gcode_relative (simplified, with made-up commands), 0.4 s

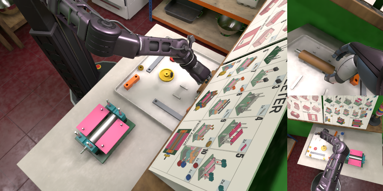R 634 -272 105, 14 25 -96, 86 -51 -1, 47, tips 13 10 105, 19 69 106, 5 70 105, -8 33 55, -18 33 51. Base. Camera 489 -757 802, -10 47 -88, 99 13 -4

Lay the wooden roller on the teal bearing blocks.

G91 G1 X38.5 Y22.3 Z-27.6 A-1.3 B0.8 C0.1 S47.3
